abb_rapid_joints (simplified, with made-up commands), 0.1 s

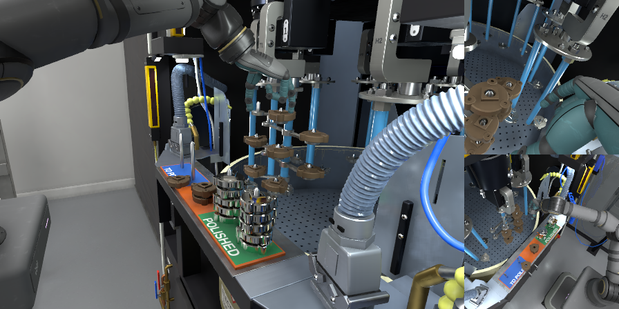R joints 65 62 104 89 88 -73 -101, 591 -70 1089, 23 28 -93, 77 -64 0, 45, tips 14 0 105, 13 77 106, 6 38 57. Torso joints 523. Base. Camera 283 -549 1163, 41 86 -29, 90 -43 1
MoveAbsJ [64.9,62.4,104.2,89.0,88.5,-72.9,-101.2], v10, fine, tool0;
g_MoveTo 44.7;
Set_thumb [13.6,0.2,104.7];
Set_index [13.1,77.5,105.6];
Set_middle [5.7,37.5,57.0];
Set_torso [522.9];
Set_base [0.0,0.0,0.0];

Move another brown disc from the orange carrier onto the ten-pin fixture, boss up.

MoveAbsJ [71.7,63.1,108.5,97.1,89.2,-74.5,-99.3], v400, fine, tool0;
g_MoveTo 45.6;
Set_thumb [13.5,-0.6,104.6];
Set_index [13.1,78.0,105.6];
Set_middle [5.7,37.2,60.2];
Set_torso [524.2];
